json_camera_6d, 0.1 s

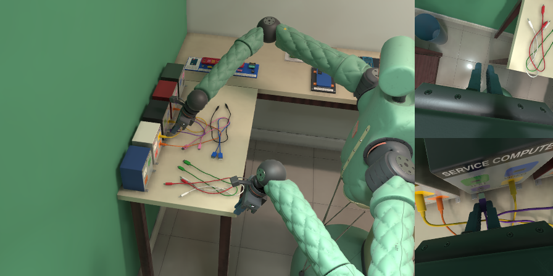R -146 -38 1978, -50 57 65, 18 -67 72, 13. L 101 233 1466, -43 61 67, 18 -67 72, 12. Base. Camera 1366, 1 -73 -68
{"right": {"position": [-0.146, -0.038, 1.978], "rotation": [-0.846, -0.481, -0.228, 0.183, -0.666, 0.724], "gripper": 0.013}, "left": {"position": [0.101, 0.233, 1.466], "rotation": [-0.886, -0.430, -0.176, 0.182, -0.669, 0.720], "gripper": 0.012}, "base": [0.000, 0.000, 0.000]}

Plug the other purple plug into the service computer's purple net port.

{"right": {"position": [-0.148, -0.039, 1.978], "rotation": [-0.846, -0.481, -0.229, 0.183, -0.665, 0.724], "gripper": 0.000}, "left": {"position": [0.101, 0.233, 1.466], "rotation": [-0.886, -0.430, -0.176, 0.182, -0.669, 0.720], "gripper": 0.012}, "base": [0.000, 0.000, 0.000]}
